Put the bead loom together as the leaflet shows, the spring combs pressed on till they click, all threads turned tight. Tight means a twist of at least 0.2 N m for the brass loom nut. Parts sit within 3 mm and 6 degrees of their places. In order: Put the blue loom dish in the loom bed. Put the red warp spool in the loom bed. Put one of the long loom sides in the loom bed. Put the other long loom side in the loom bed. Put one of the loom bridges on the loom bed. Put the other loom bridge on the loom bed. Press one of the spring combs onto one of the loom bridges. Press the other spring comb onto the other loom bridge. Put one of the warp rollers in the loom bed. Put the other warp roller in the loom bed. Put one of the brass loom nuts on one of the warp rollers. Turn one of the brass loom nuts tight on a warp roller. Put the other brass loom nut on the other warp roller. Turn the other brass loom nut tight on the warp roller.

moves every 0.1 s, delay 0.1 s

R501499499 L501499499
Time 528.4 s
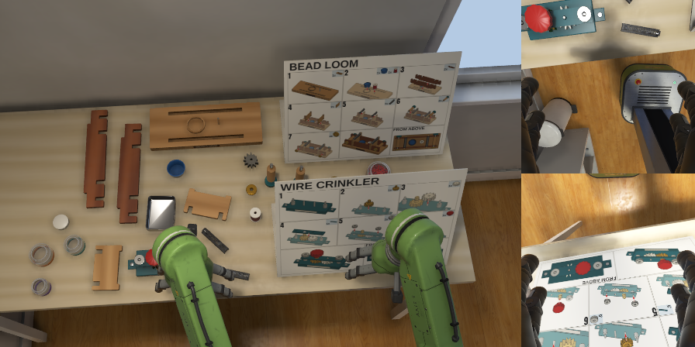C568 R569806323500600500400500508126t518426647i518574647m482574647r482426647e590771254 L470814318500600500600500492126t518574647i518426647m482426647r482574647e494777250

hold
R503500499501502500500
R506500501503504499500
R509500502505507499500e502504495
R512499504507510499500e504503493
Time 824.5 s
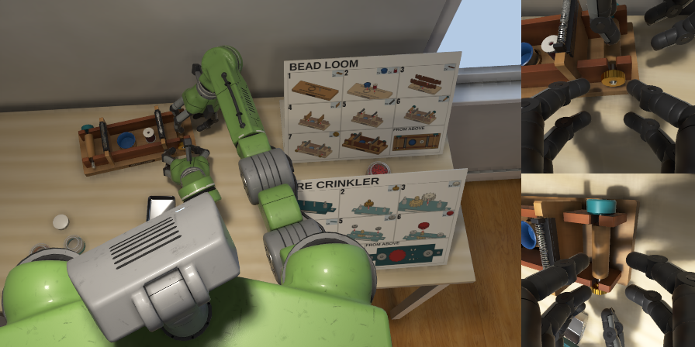C568 R462842427469594488588533534034t518475647i518525646m482525646r482474647e506775361 L453848406481569570598507519034t518525646i518475646m482475646r482525647e430792291

R530488489505475473500 L462455500490486473500
R530489491504474475500 L468452506482486478500e507493527
R532491490503471477500 L475455515481496484500
R532489488502469481500 L480463522485508487500
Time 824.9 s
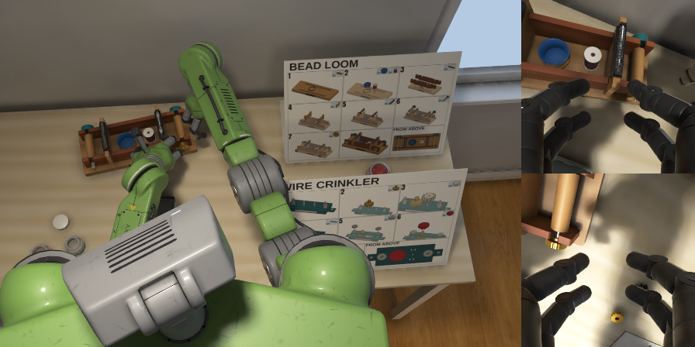C568 R475837423507599492577499564034t518475647i518525646m482525646r482474647e502776356 L439831406498582557590477537034t518525646i518475646m482475646r482525647e431790297

R529489479500467485500 L484473523489514491500
R526492468498466488500 L489483519492514494500
R523498458495465488500 L495491510
R521504454494465487500 L498496502499503499500
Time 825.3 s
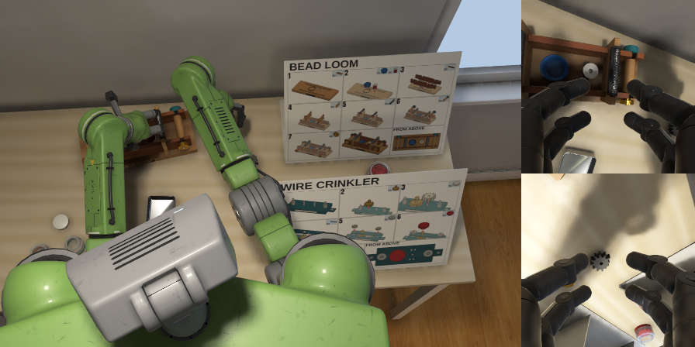C568 R487833414528596502538487592034t518475647i518525646m482525646r482474647e505784342 L434821415516589543592471525034t518525646i518475646m482475646r482525647e429783313

R519513453493466486500
R516519454492468486500 L501499499
R513525459493470487500
R511528467494474488500
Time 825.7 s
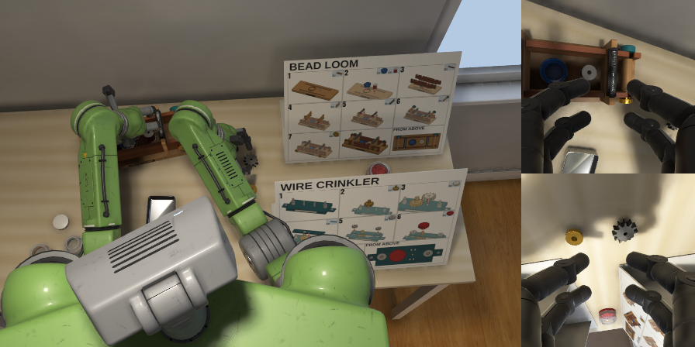C568 R494839396542590511490493599034t518475647i518525646m482525646r482474647e511796324 L434821414517589543593471524034t518525646i518475646m482475646r482525647e429783313

R507528479496482492500
R504523489497491496500
R501513495
hold
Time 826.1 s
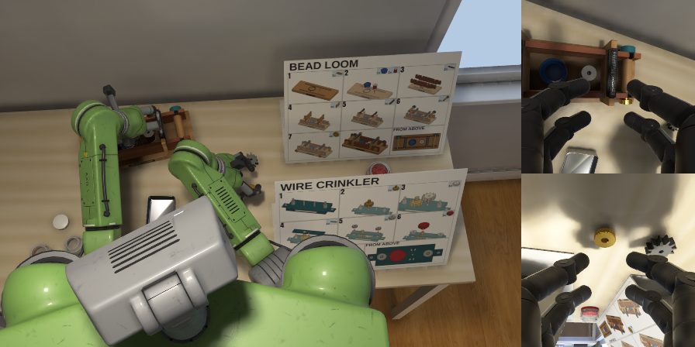C568 R497849388548587516468500595034t518475647i518525646m482525646r482474647e514802317 L434821415517589543593471524034t518525646i518475646m482475646r482525647e429783313

R500501499500500500500
R501500499
hold
hold
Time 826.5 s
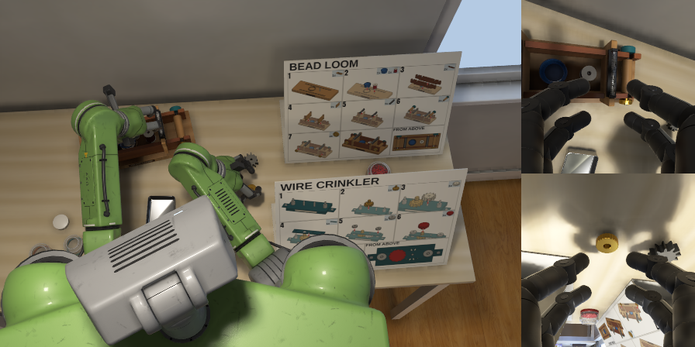C568 R497849388548587516468500595034t518475647i518525646m482525646r482474647e514802317 L434821415517589543593471524034t518525646i518475646m482475646r482525647e429783313

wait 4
R502503500502500495500
R505507501504500489500
R507511501506500484500
R507514501506499483500
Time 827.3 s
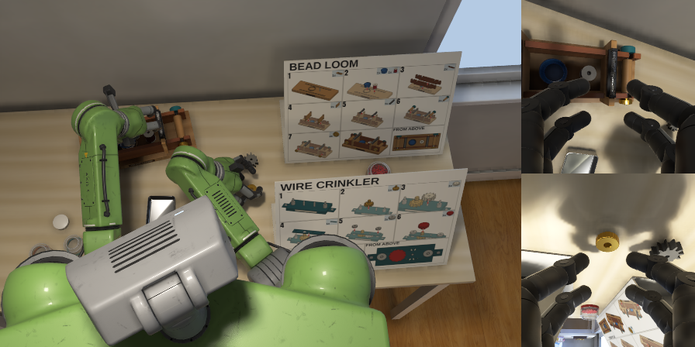C568 R498851389556581519468500595034t518475647i518525646m482525646r482474647e512803318 L434821415517589543593471524034t518525646i518475646m482475646r482525647e429783313

R505516501504499488500
R503516500
R501513499501500499500
R501509498
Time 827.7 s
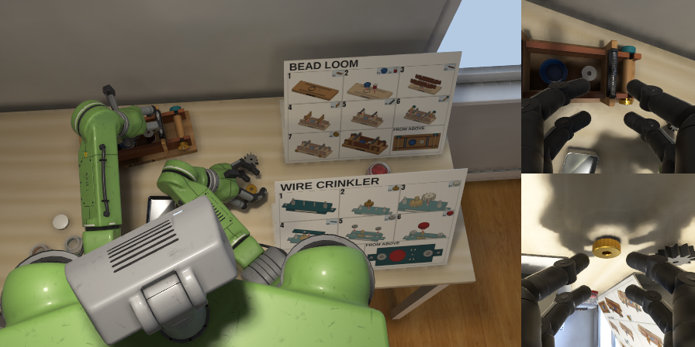C568 R500858389567571522468501595034t518475647i518525646m482525646r482474647e510805319 L434821415517589543593471524034t518525646i518475646m482475646r482525647e429783313

hold
hold
hold
R501499500t500499500
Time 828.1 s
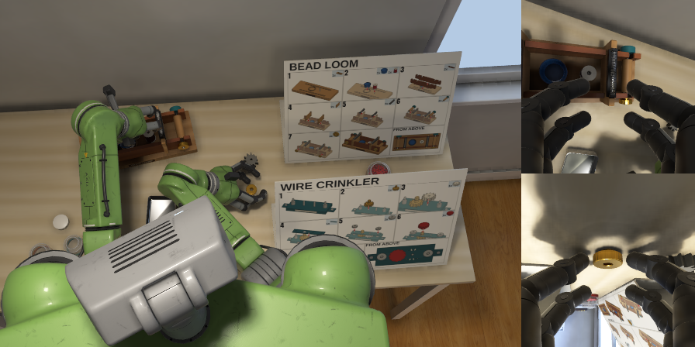C568 R500859389567571523468500595034t518475647i518525646m482525646r482474647e510805318 L434821415517589543593471524034t518525646i518475646m482475646r482525647e429783313

hold
hold
R501499499t500503500i500498500m500498500r500503500
Rt500509500i500492500m500493500r500509500
Rt500504500i500498500m500498500r500502500
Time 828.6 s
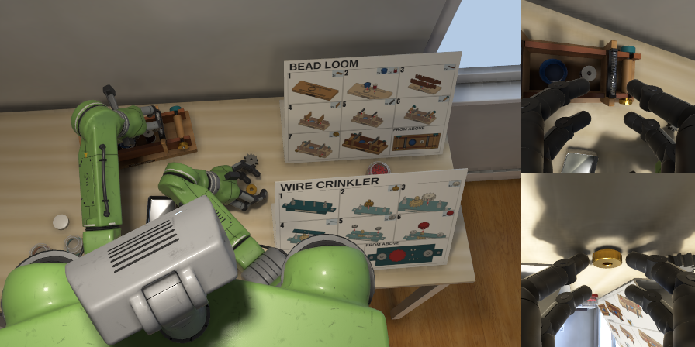C568 R500859389567571523468500595029t518478647i518523646m482523646r482477647e510805318 L434821415517589543593471524034t518525646i518475646m482475646r482525647e429783313

Rt500505499i500493499m500493499r500507498
Rt500507497i500488496m500489497r500511496
Rt500508497i500487496m500488496r500512496
Rt500509497i500487496m500491497r500509497
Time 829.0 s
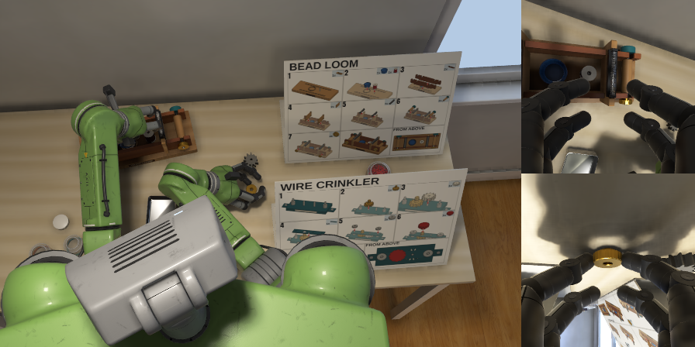C568 R500859389567571523468500595023t518481646i518519646m482512644r482488644e510805318 L434821415517589543593471524034t518525646i518475646m482475646r482525647e429783313

Rt500509497r500505499
hold
hold
R501486499503501501500 L512499502500507499500e500503508
R501473499508503503500 L525500506499515497500e501505516
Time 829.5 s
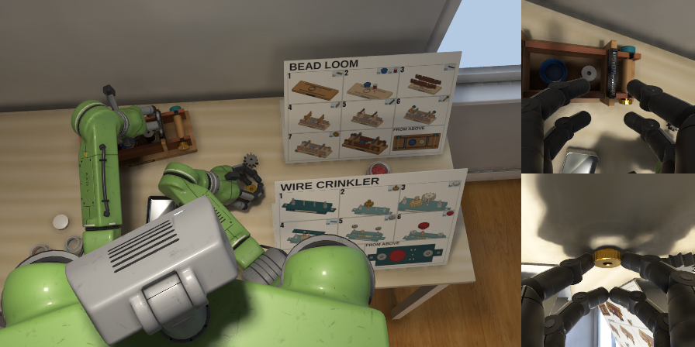C568 R501859389567571523468500595022t518481646i518519646m482508642r482493643e510805318 L434821415517589543593471523034t518525646i518475646m482475646r482525647e429784314

R502474499518508507500 L538501509499523495500
R503483498527513511500 L547501511498528494500
R505491497532515513500 L552501512498532492500
R506493497533515514500 L554502513498534491500
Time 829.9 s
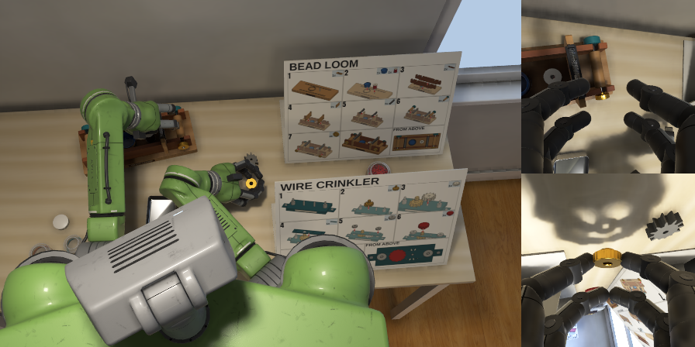C568 R501849389562570535482469594022t518481646i518519646m482508642r482493643e516806311 L451822419536588531593464492034t518525646i518475646m482475646r482525647e430782326

R507490496533514514500 L550503513498532491500
R508484495533513515500 L544502513498529492500
R510481495532513514500 L534501510499523493500
R510480495529512513500 L525500507499516495500
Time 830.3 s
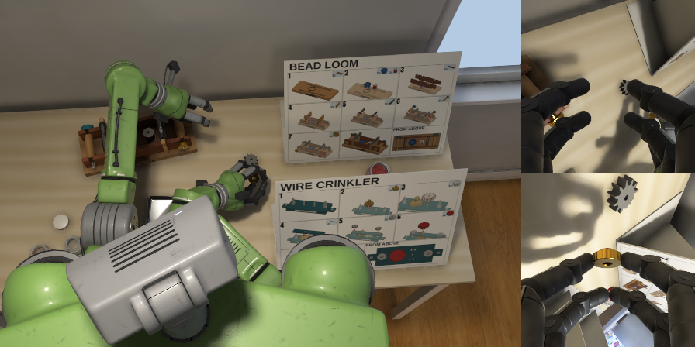C568 R504844389557562554510429570022t518481646i518519646m482508642r482493643e525808301 L471823424555583508577454455034t518525646i518475646m482475646r482525647e433776343

R508485495524509510500 L513500502500508498500
R505491496517506507500 L505499500
R502497497510503504500 Le499505502
hold
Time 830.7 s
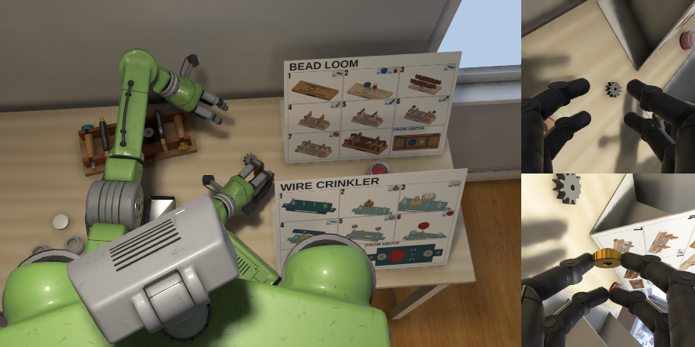C568 R507839388557551564528415544022t518481646i518519646m482508642r482493643e530809297 L476823425558582501570451448034t518525646i518475646m482475646r482525647e434775347

hold
hold
hold
B501506505
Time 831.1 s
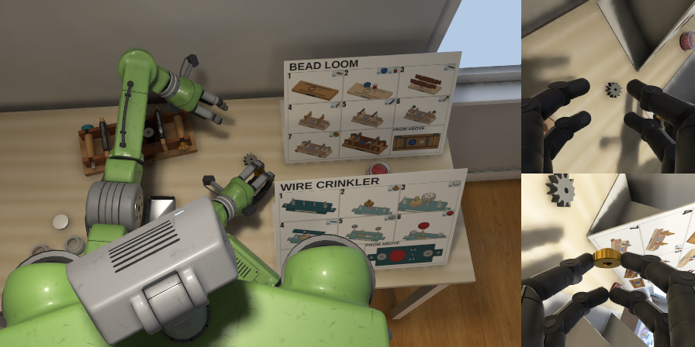C568 R506839388556551565529414542022t518481646i518519646m482508642r482493643e530809297 L476823425558582502570451448034t518525646i518475646m482475646r482525647e434775347

B502517514
L498499499500500499500 B504529524
B505540533
B506550540
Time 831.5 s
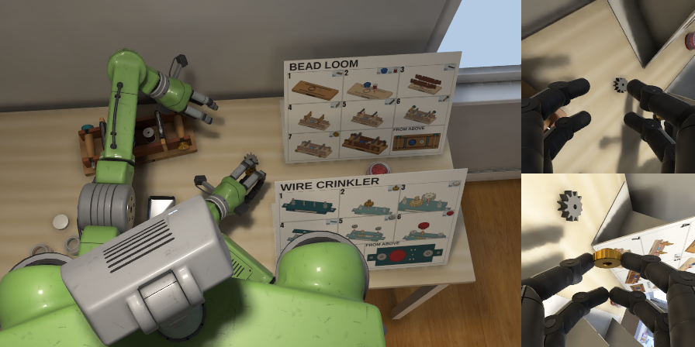C568 R495839389553551568527414544022t518481646i518519646m482508642r482493643e518809301 L462823425558582504573451451034t518525646i518475646m482475646r482525647e419775345

B506558546
B506562550
R501498498 L501498497 B506563552
B506561551
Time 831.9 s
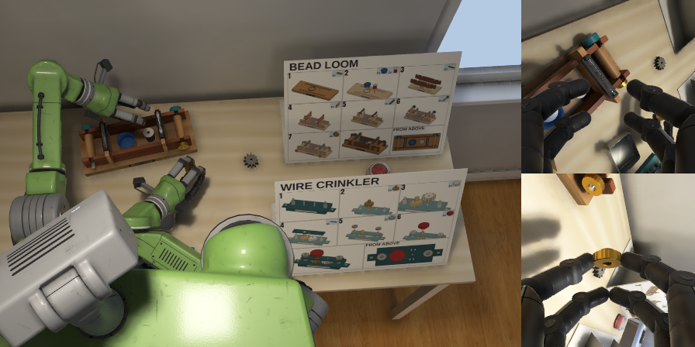C568 R454839391544551574520414547022t518481646i518519646m482508642r482493643e490809306 L417823422557581512578451461034t518525646i518475646m482475646r482525647e385775336

B506557548
B505552543
B505544536
B504534527
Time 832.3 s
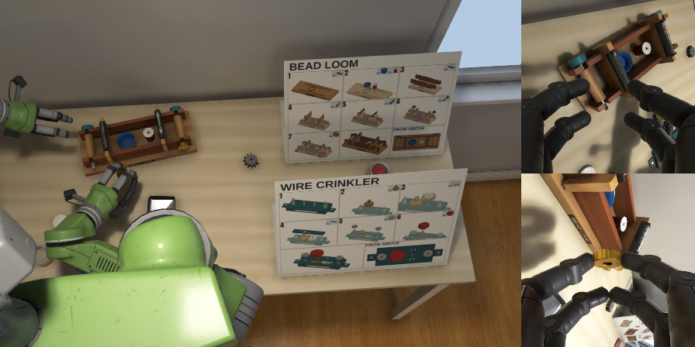C568 R415839386534551579514414549022t518481646i518519646m482508642r482493643e464809307 L375823412555581519582451472034t518525646i518475646m482475646r482525647e357775324

B503522518
hold
hold
hold
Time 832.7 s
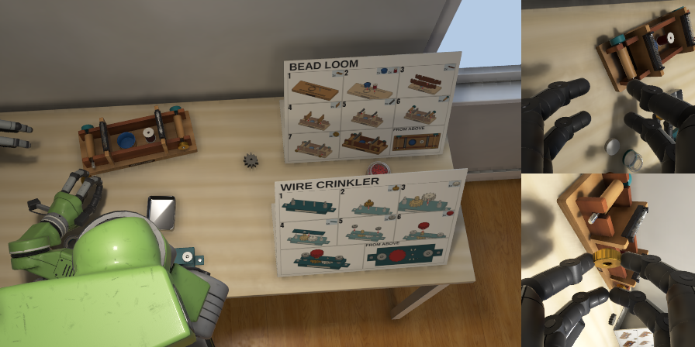C568 R403839384530550581511414549022t518481646i518519646m482508642r482493643e458809307 L361823408555581522583450476034t518525646i518475646m482475646r482525647e350775321

R502502501500503507500 L510505501497496499500 B500501500
R497505501500506514500 L515513502493492497500
R495512504501510521500 L525521504489489496500
R496519508501512526500 L532525507487487497500
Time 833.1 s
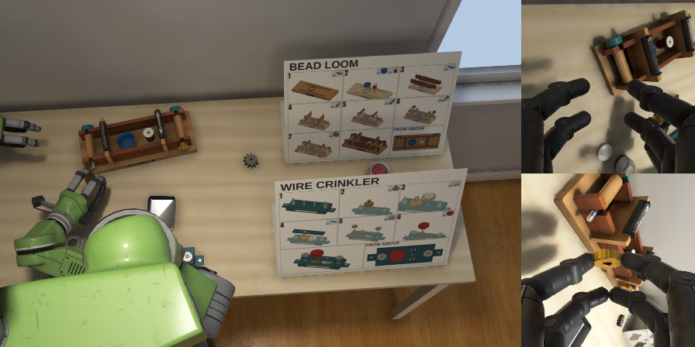C568 R403841385528554579526416548022t518481646i518519646m482508642r482493643e457809307 L367827409555581520584447485034t518525646i518475646m482475646r482525647e352775322

R499524511501513530500 L540529508486485497500
R501523511501513531500 L542529509486484497500
R501517508501513531500 L538527508489488498500
R500510505501513530500 L531524506493493498500
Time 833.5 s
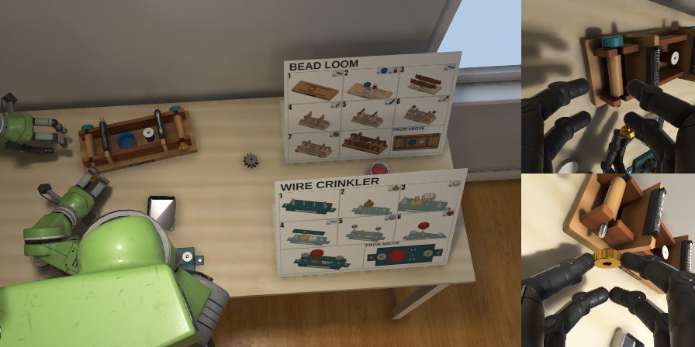C568 R402850389518563576565435538022t518481646i518519646m482508642r482493643e459811305 L382839413555582514581443513034t518525646i518475646m482475646r482525647e358775328

R500506502501513528500 L522520503497496499500
R499505501501511524500 L514517502
R498508504501507516500 L510514501
R499511507500503508500 L509512501
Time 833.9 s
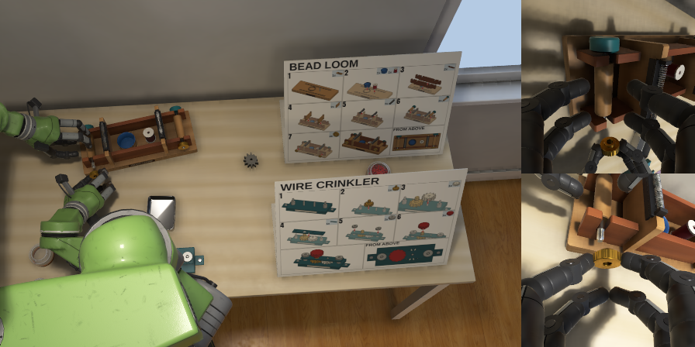C568 R402853391507567574590464524022t518481646i518519646m482508642r482493643e463811303 L390847414555582513580443520034t518525646i518475646m482475646r482525647e361777332

R499508506500501503500 L507511501
L506510501
L506507501
L506506499t500498500i500503500m500502500r500497500
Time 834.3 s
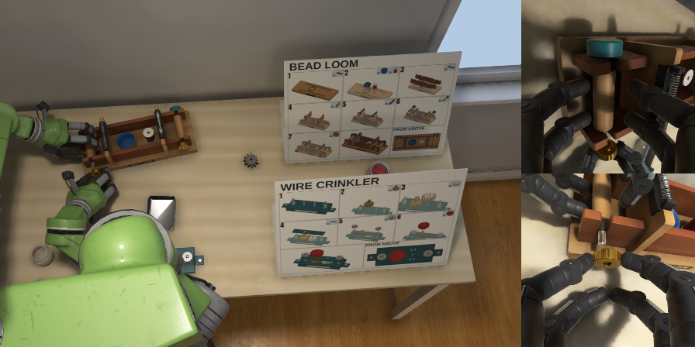C568 R401856393505567574592468522022t518481646i518519646m482508642r482493643e462812303 L393852415555582513580443520034t518525646i518475646m482475646r482525647e362778333

L503503499t500496500i500505500m500504500r500495500
Lt500496500r500495500
Lt500496500i500505500m500504500r500495500
L500499499t500496500i500499500m500499500r500495500
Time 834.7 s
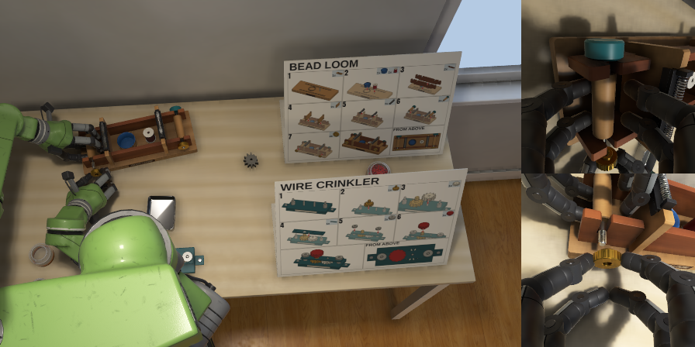C568 R401856393505567574592468522022t518481646i518519646m482508642r482493643e462812303 L395853415555582513580443520027t518521646i518478647m482478646r482520647e363778333

Lt500496500i500499500m500499500
Lt500494498i500513496m500512496r500489496
Lt500482492i500532486m500531487r500473486
Lt500473485i500544474m500543476r500462475
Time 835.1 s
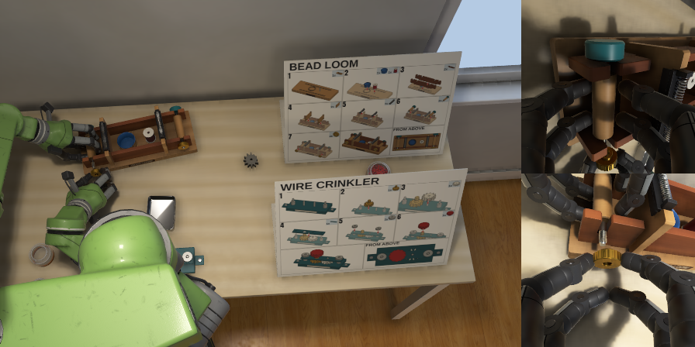C568 R401856393505567574592468523022t518481646i518519646m482508642r482493643e462812303 L395853416555582513580443520017t518515645i518482646m482481645r482514645e363778333

Lt500480489i500529484m500531484r500469481
Lt500509505i500487507m500490506r500512506
L500503499
L500505499
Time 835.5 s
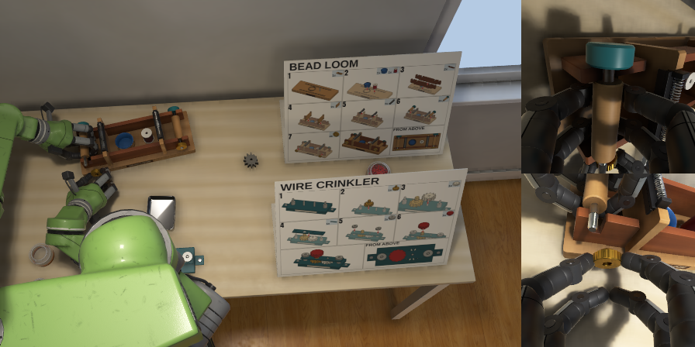C568 R401856393505567574592468523022t518481646i518519646m482508642r482493643e462812303 L395853416555582513580443520002t518510644i518493643m482491644r482508644e363778334

L500504498
Lt500501500
hold
hold
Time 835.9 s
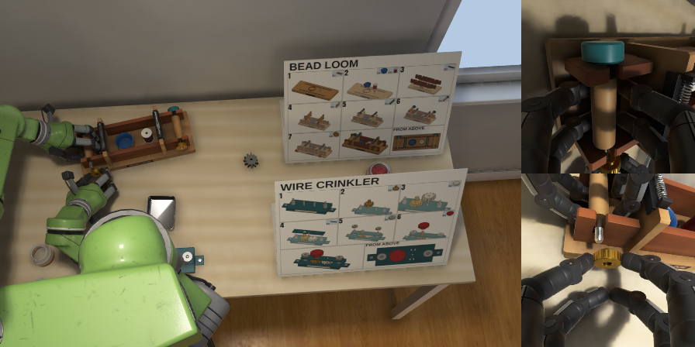C568 R401856393505567574592468523022t518481646i518519646m482508642r482493643e462812303 L395855416555582513580443520017t518516647i518483647m482484647r482516647e363778334

Li500500499
hold
R499500499 Li500501499
hold
